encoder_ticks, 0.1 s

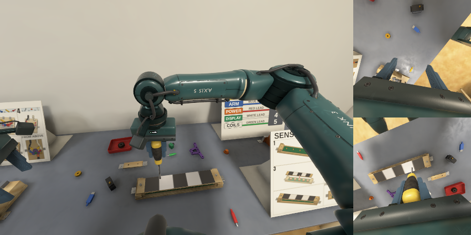R joints 104 15 -90 105 -76 89 -85, 365 14 218, 0 2 -100, 9 100 2, 29. L joints 114 87 -100 123 -81 101 -36, 331 378 212, 0 1 -100, -96 -29 0, 76. Torso joints 422. Base. Head -8 34. Camera 117 -12 518, 82 -11 -56, -14 -99 0
3230,2217,1025,3240,1183,3062,1085,29,3343,3037,916,3448,1123,3203,1634,76,422,0,0,2048,1958,2439

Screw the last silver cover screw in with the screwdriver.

3212,2153,1044,3188,1164,3077,805,0,3342,3038,915,3448,1123,3202,1633,76,422,0,0,2048,1959,2438
